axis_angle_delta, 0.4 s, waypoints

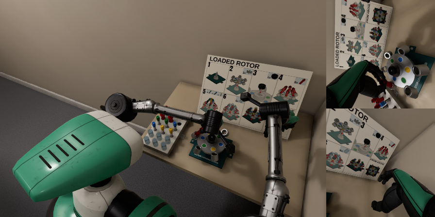R 647 -354 147, 0 0 -100, 98 -20 0, 59, tips 15 10 124, 24 83 126, 6 84 125, -10 40 66, -21 39 59. L 539 -134 98, -7 54 -84, -97 16 18, 10, tips 15 -34 124, 24 -58 125, 6 -61 125, -10 -43 56, -22 -41 51. Base. Camera 85 -391 806, 47 49 -73, 62 -78 -12

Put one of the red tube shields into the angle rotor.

right position: 0.0 0.1 0.0; gripper: 5.9; thumb: 0.0 0.0 0.0; index: 0.0 0.0 0.0; middle: 0.0 0.0 0.0; ring: 0.0 0.0 0.0; little: 0.0 0.0 0.0
left position: -0.3 2.0 -3.3; rotation: -0.91 -0.01 -0.41 0.1; gripper: 0.0; thumb: 0.0 -0.7 -0.2; index: -0.1 0.3 -0.1; middle: 0.0 0.4 -0.1; ring: 0.0 0.0 0.0; little: 0.0 0.0 0.0
base: 0.0 0.0 0.0
